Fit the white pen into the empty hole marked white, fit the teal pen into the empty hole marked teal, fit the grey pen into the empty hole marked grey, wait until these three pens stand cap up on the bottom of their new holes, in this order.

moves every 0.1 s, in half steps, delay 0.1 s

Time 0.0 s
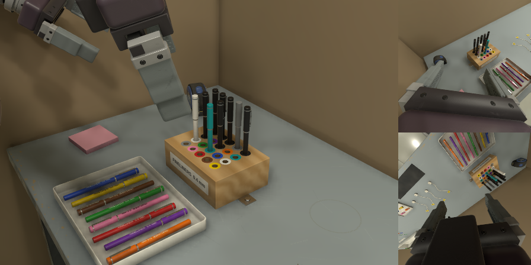C530 R490544352523592531483472595094e454427319 L457556431583555505491523403094e403456417

hold
R501500502501504502500
R501502506502508504494
R501504517504518505500 L500498500
R501508526508528507494
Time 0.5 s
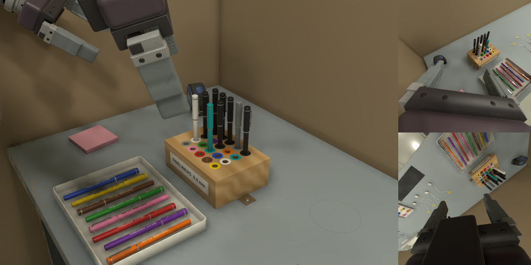C530 R490544353523592531488471595088e454427320 L457556431583555505491523403094e403456417

R504508536510540511500
R504510542510548513492
R504510542512546512500
R504508536511540510500
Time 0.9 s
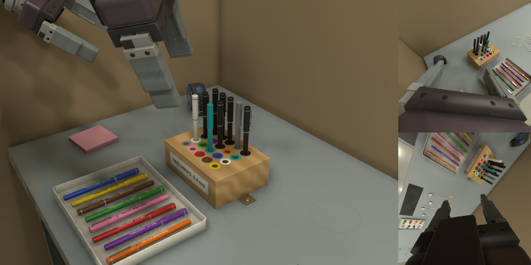C530 R491546362525592529520466592074e455430323 L457556431583555505491523403094e403456417

R503506530509534509500
R501504530511530510500e508510518
R502506537512538512492
R507512552516556515500
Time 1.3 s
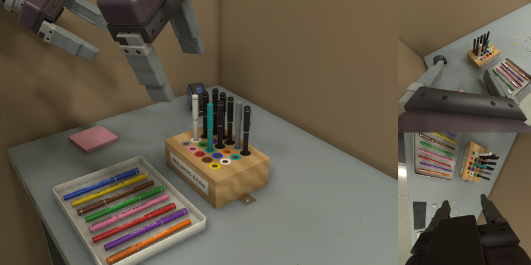C530 R492548369525592530545462581066e455434325 L457555431583555505491523403094e403456417

R506516565519572517490e555486604 L499500498e499502498
R505516573521580517500
R520528577519594517491
R518536582521598521500
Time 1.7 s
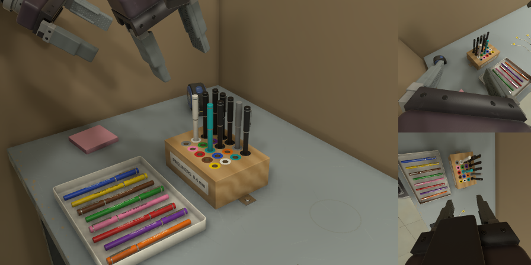C530 R492549380525592531576461552056e461433338 L457555431583555506491524403094e403456417

R512520578525586519491
R507514572526578519500
R506514565526576517492
R507516563525572515500
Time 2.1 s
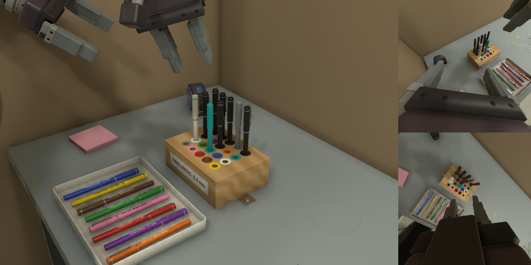C530 R495556399531592525594474478030e465439356 L457556431583555505491523403094e403456417

R508518560525566515496
R509518553522560514500
R507518543518552511500
R505520535518544509500
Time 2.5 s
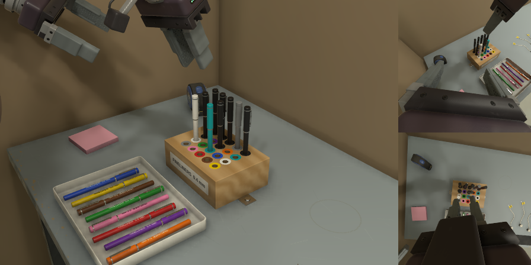C530 R497561411533591524574490434026e466446365 L457556431583555505491523403094e403456417

R505516524514534507500
R501510513509522505500
R501508506505512502500
R501514502
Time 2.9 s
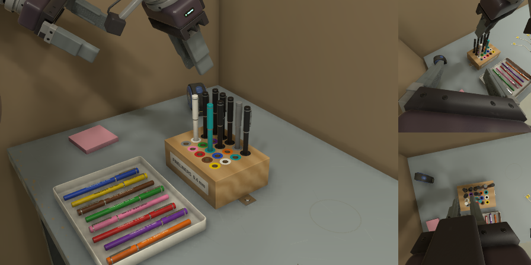C530 R497565416534591523557499418026e466451370 L457556431583555505491523403094e403456417

R501516497
R500510496
R499504498
hold
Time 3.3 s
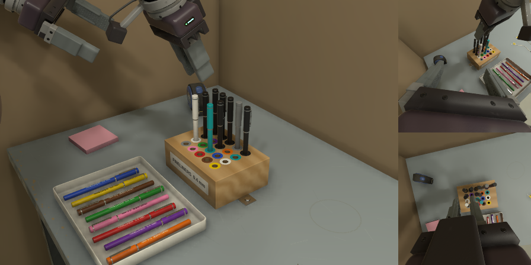C530 R497568416535591524557500418026e467454371 L457556431583555505491523403094e403456417

hold
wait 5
R499496494
hold
hold
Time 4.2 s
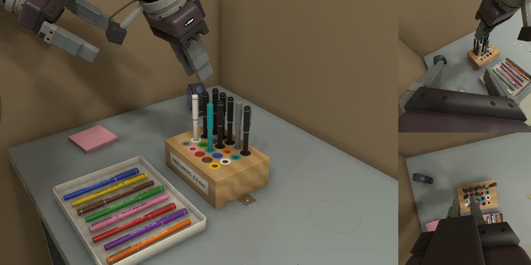C530 R497568416535591524557500418026e467454371 L457556431583555505491523403094e403456417

hold
R491514491
R484532485498500501500
R486550489
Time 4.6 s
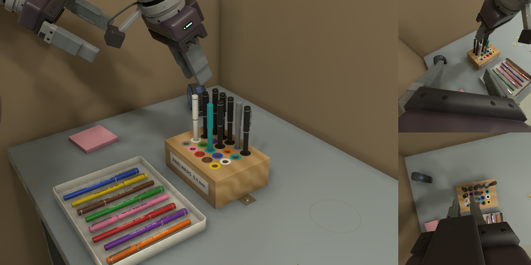C530 R496570415535591523557500418026e466454371 L457556431583555505491523403094e403456417

R495558494
R498552496
R499534498
R499520498
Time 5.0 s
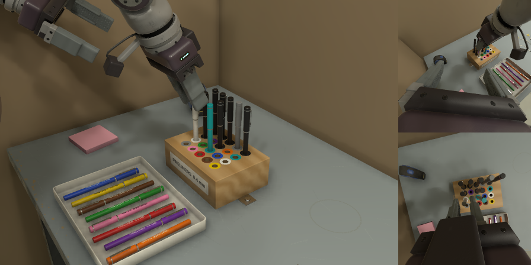C530 R495581414535591523557499418026e467464375 L457556431583555505491523403094e403456417

R498510496
hold
hold
hold
R501500497500500500474
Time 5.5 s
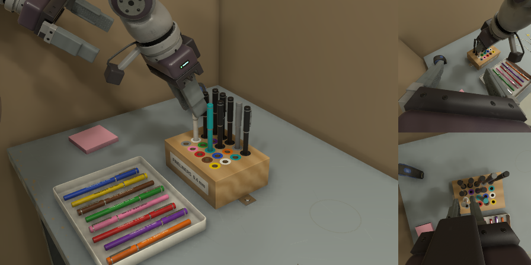C530 R495583414535591523557499418026e467466375 L457556431583555505491523403094e403456417

hold
hold
hold
hold
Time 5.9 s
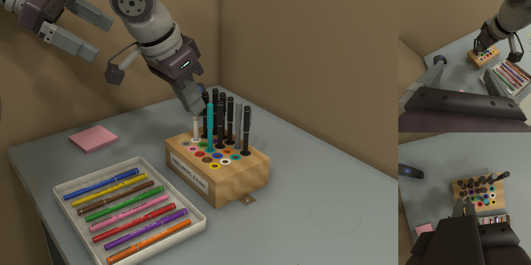C530 R495583414534591523557499418009e467467375 L457556431583555505491523403094e403456417

hold
R498488496
R498476496
R500460496
R501446497
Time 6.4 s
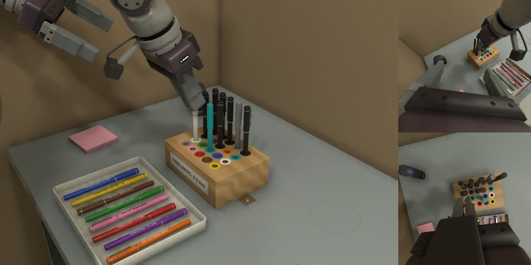C530 R495580414535591523557499418009e467464375 L457556431583555505491523403094e403456417

R500438496
R499442494500502500500
R498456481
R497470466
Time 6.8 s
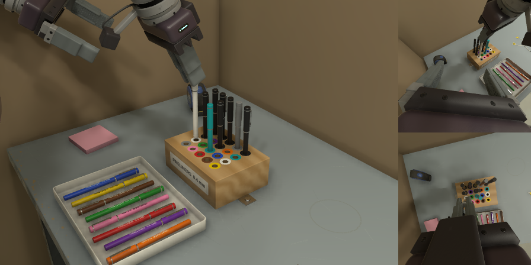C530 R495568414534591523556500417009e466454371 L457556431583555505491523403094e403456417

R504484443
R515494429
R536500430
R553506444
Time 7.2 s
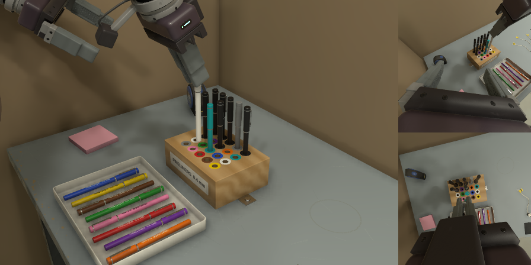C530 R497565402534591524556500417009e466449363 L457556431583555505491523403094e403456417

R554508464e528512471
R540508481
R520510491499500498500
R505512496
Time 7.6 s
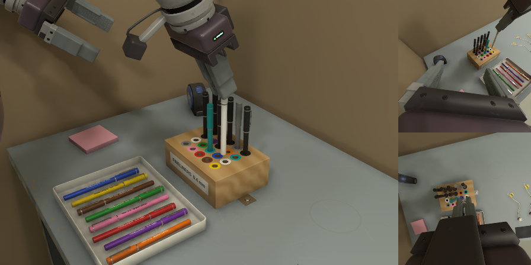C530 R508567396534591523556500417009e472451357 L457556431583555505491523403094e402456416

R499510498
R497504499
hold
hold
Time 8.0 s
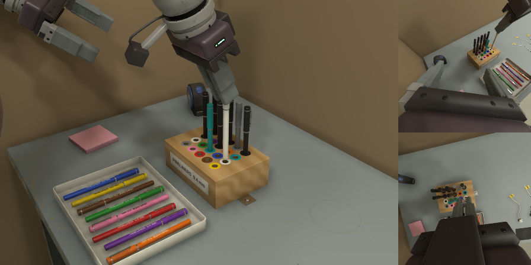C530 R508569396535591523556499417009e473453357 L457556431583555505491523403094e402456416

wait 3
R500500500
R499500503501500502500
R499502503
R500502500
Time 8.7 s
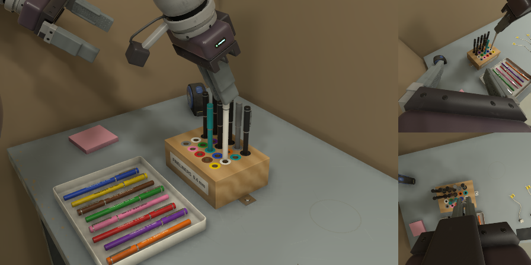C530 R508569396534591523556500417009e473453358 L457556431583555505491523403094e402456416

R499504498
R499506498
R499506498
R499508498
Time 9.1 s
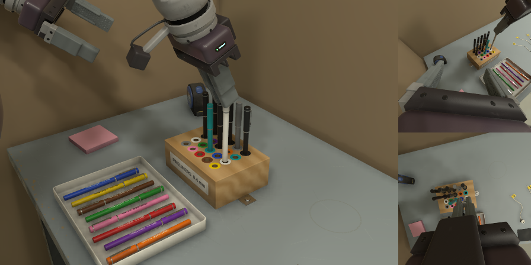C530 R508571396534591523556500417009e473455358 L457556431583555505491523403094e402456416

R499510498
R499510498
R499510498
R498510496
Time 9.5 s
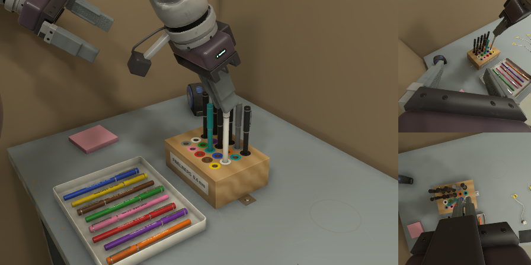C530 R508573396534591523556500417009e474457359 L457556431583555505491523403094e402456416

R499510498
R499510498
R499510498
R499508498
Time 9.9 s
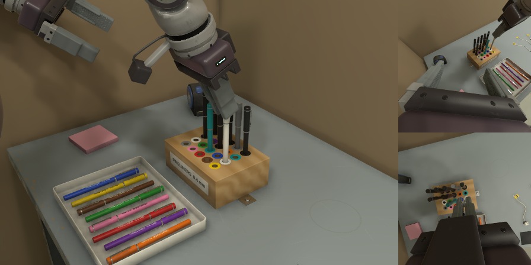C530 R508576396534591523556500417009e474459359 L457556431583555505491523403094e402456416

R498508496
R498510496
R499510498
R499510498
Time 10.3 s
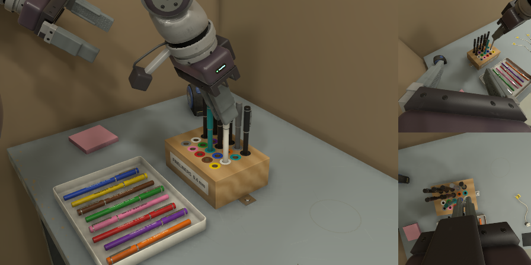C530 R508578396534591523556500417009e474461359 L457556431583555505491523403094e402456416

R497510499
R497510499
R499510498
R499510498
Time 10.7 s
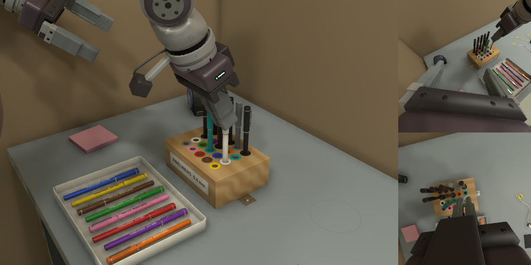C530 R508581396534591523556500417009e474464360 L457556431583555505491523403094e402456416

R498510496
R499508498
R499506498
hold
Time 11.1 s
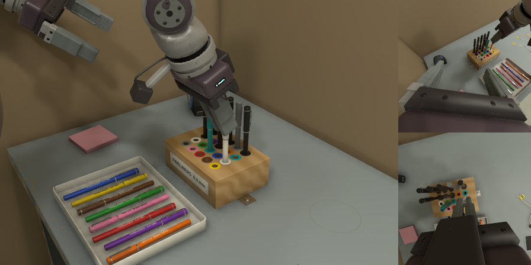C530 R508583396534591523556500417009e475466360 L457556431583555505491523403094e402456416

hold
hold
R499500498500500500515
R499500498500500500511
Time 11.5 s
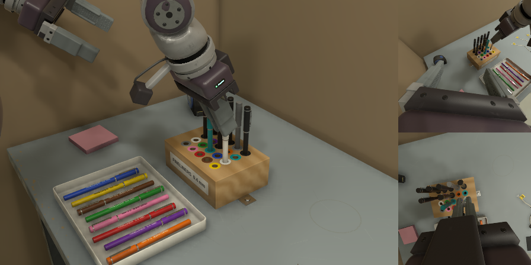C530 R508583396534591523556500417012e475466360 L457556431583555505491523403094e402456416

L499498498
hold
R499496498
R499486498
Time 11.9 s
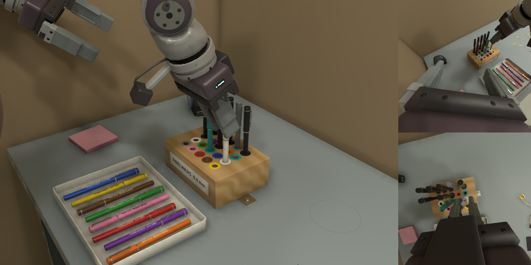C530 R508583396534591523556500417020e475467360 L457556431583555505491523403094e402456416

R499474498
R499460498
R498450496
R499450498
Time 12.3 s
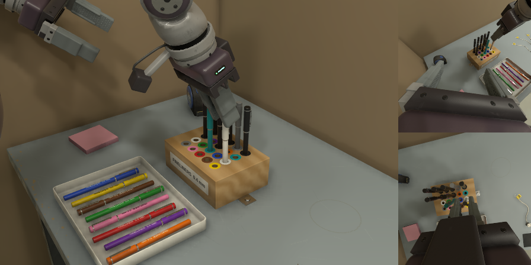C530 R508577396534591523556500417020e474462360 L457556431583555505491523403094e402456416

R500456500
R494468507
R488480517498500501506
R480490529499500503500
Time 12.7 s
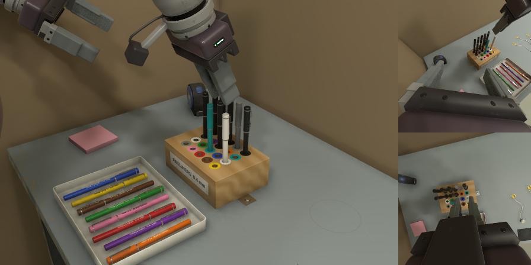C530 R507569398534591523556500417020e473454359 L457556431583555505491523403094e402456416

R478496537499500503500
R480508533
R484518523
R490518511
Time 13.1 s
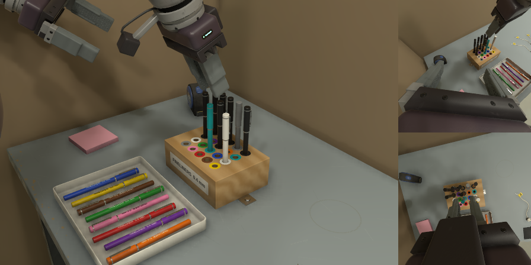C530 R503570405533592522556500417026e471453365 L457556431583555505491523403094e402456416

R496512502
R499506498
R501504497
hold
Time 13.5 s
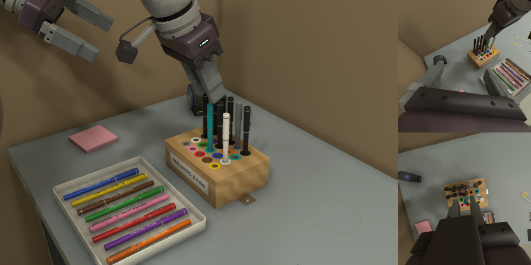C530 R502573406533592522556500417026e471456367 L457556431583555505491523403094e402456416

hold
hold
R497510499
R497524499
R499532498
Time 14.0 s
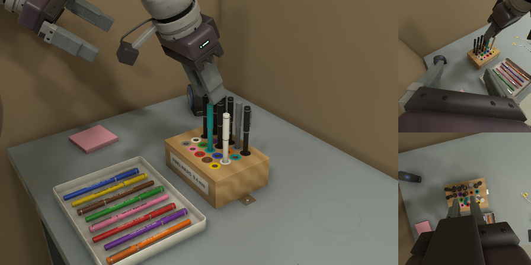C530 R502573406533592523556500417026e471457367 L457556431583555505491523403094e402456416

R498534496
R498526496
R499514498
R499504498
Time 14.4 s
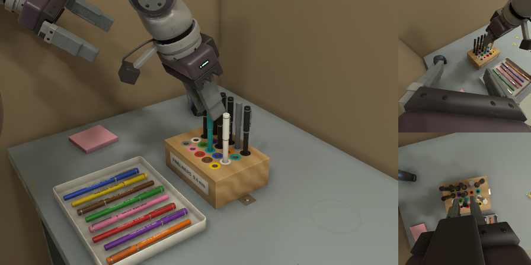C530 R502581406533592522556500417026e472463369 L457556431583555505491523403094e402456416

hold
hold
R499498498500500500474
hold
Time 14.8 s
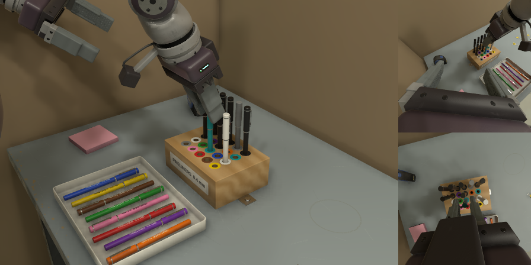C530 R502582406533592522556500417026e472464369 L457556431583555505491523403094e402456416

hold
hold
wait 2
R498488496
R498476496
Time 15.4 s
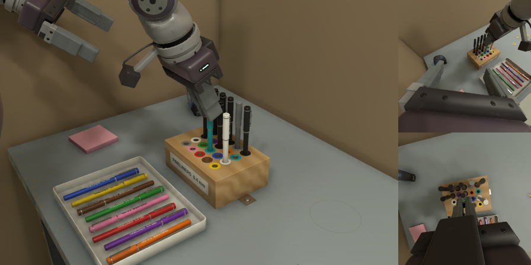C530 R502582406533592522556500417009e472464369 L457556431583555505491523403094e402456416

R499460498
R499446498
R499440498
R501440497
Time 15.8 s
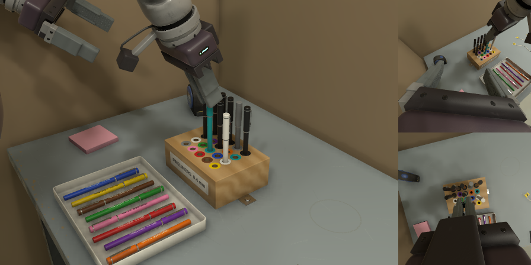C530 R502574406533592522556500417009e471457367 L457556431583555505491523403094e402456416

R511454490
R522472485
R536484479
R543494473
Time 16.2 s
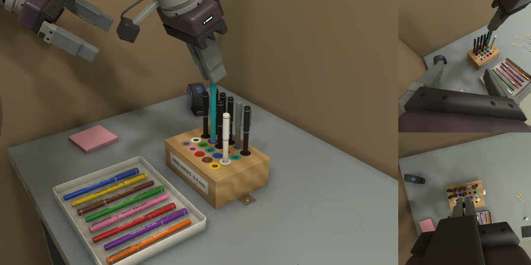C530 R504564405533592523556500417009e471449364 L457556431583555505491523403094e402456417

R538504473
R528510480
R515514489
R502512495
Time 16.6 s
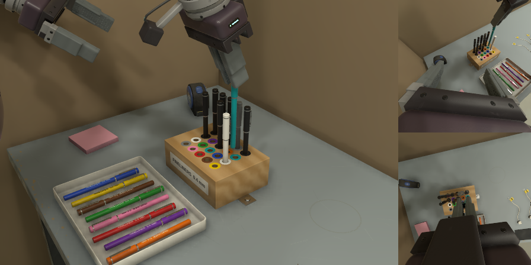C530 R512565400532592523556500417009e476450361 L457556431583555505491523403094e402456416

R498508496
R499504498500500500500
R499500498
hold
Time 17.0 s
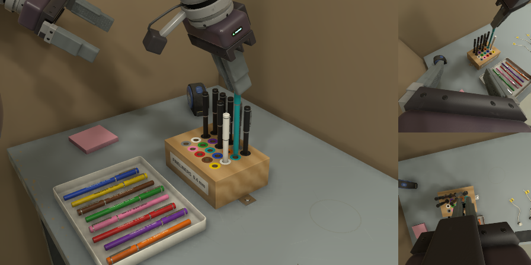C530 R513567400533592522556500417009e477452361 L457556431583555505491523403094e402456416

hold
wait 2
R499500498
R500504500
R500506500
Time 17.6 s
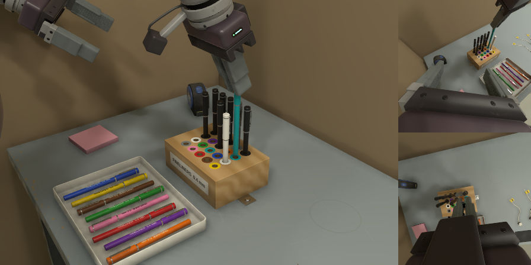C530 R513567400533592522556500417009e477452361 L457556431583555505491523403094e402456416

R499508498
R498508496
R499508498
R498510496
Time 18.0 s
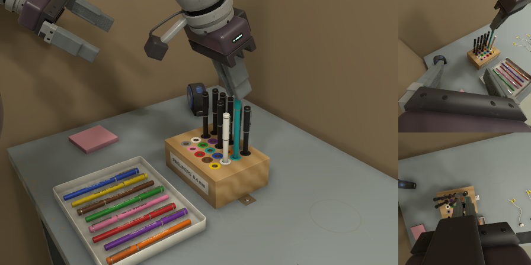C530 R513570400533592522556500417009e478454361 L457556431583555505491523403094e402456416

R498510496
R499510498
R499510498
R499510498
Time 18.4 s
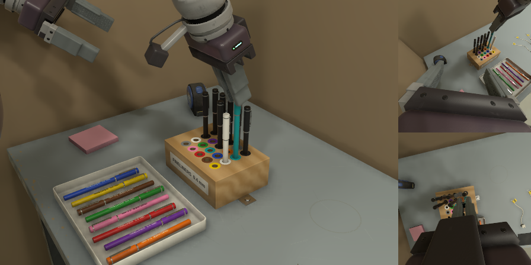C530 R513572400533592522556500417009e478456362 L457556431583555505491523403094e402456416

R499510498
R499510498
R498510496
R499510498
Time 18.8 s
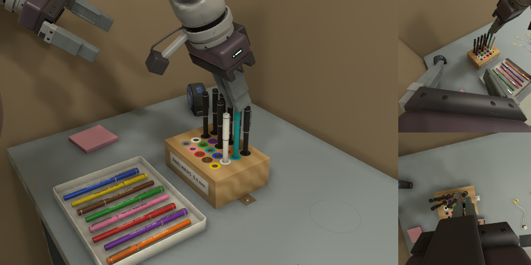C530 R513575400533592522556500417009e478458362 L457556431583555505491523403094e402456416

R499510498
R499508498
R499508498
R498510496
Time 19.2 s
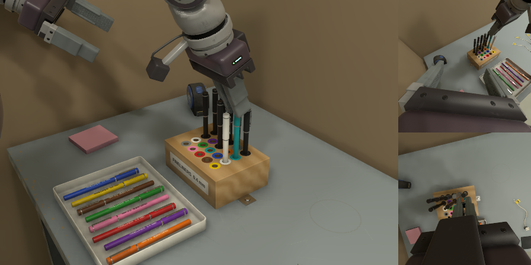C530 R513577400533592522556500417009e479461363 L457556431583555505491523403094e402456416

R498510496
R499510498
R499510498
R499510498
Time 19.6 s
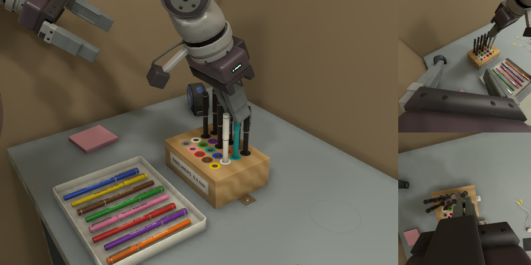C530 R513580400533592522556500417009e479463363 L457556431583555505491523403094e402456416

R499510498
R499508498
hold
hold
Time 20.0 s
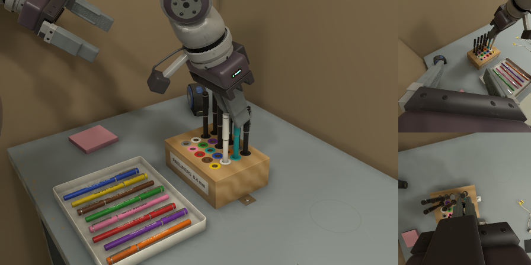C530 R513582400533592522556500417009e479465363 L457556431583555505491523403094e402456416

hold
R499500498
hold
hold
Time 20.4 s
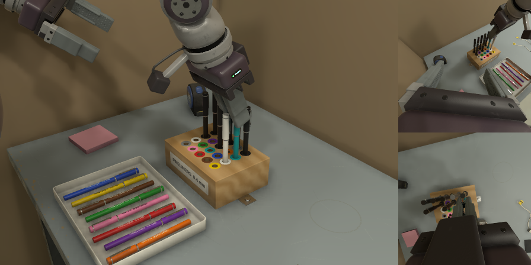C530 R513582400533592522556500417009e479465363 L457556431583555505491523403094e402456416

hold
R499498498
hold
hold
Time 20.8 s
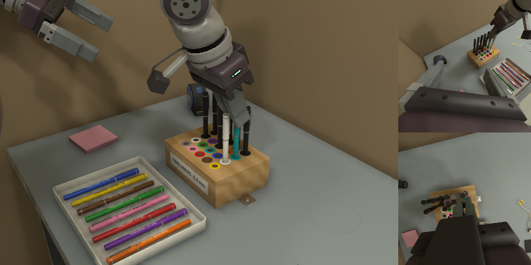C530 R513581400533592522556500417009e479465363 L457556431583555505491523403094e402456416

hold
hold
R499498498500500500514
R499498498500500500505
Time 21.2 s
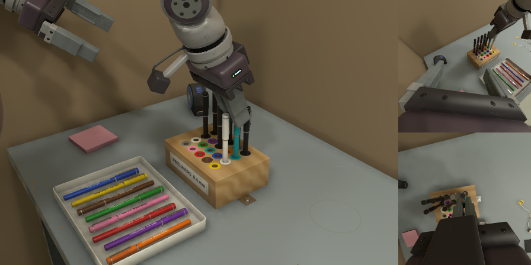C530 R513582400533592522556500417009e479465363 L457556431583555505491523403094e402456416

hold
hold
R499494498
R498484496
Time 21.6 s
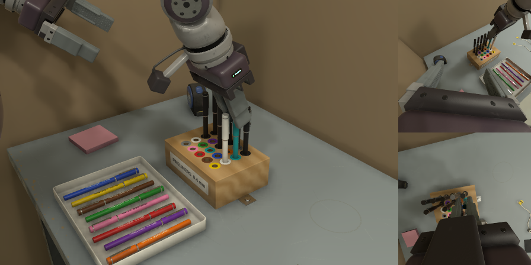C530 R513581400533592522556500417014e479465364 L457556431583555505491523403094e402456416

R498472496
R498456496
R499448498
R499452498
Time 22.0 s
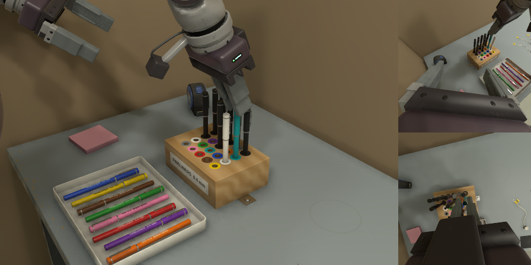C530 R513574400533592522556500417014e478460362 L457556431583555505491523403094e402456416

R500462500500496500500
R501474502498486501500
R499484503496472500504
R499492507492456502500
